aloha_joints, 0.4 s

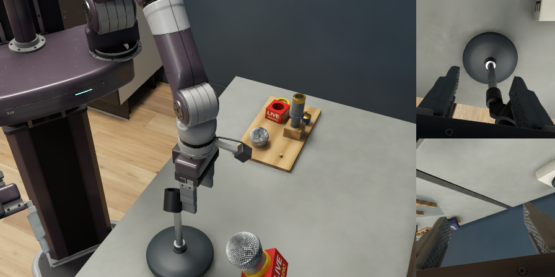R joints -1 22 27 120 -2 -35 1, 511 -174 229, 72 3 -69, -5 100 0, 94. L joints -1 34 22 81 0 42 -143, 512 182 208, 0 0 -100, 59 -81 0, 66. Torso joints 855. Base. Camera 1093 -115 921, -66 36 -66, 48 87 0
[-0.017, 0.593, 0.388, 1.420, 0.003, 0.738, -2.496, 0.70, -0.021, 0.383, 0.465, 2.100, -0.035, -0.614, 0.012, 1.00, 0.855, 0.000, 0.000, 0.000]

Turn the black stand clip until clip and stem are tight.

[-0.139, 0.430, 0.476, 1.620, -0.004, 0.610, -2.357, 0.70, -0.022, 0.382, 0.465, 2.101, -0.033, -0.614, 0.012, 1.00, 0.855, 0.000, 0.000, 0.000]
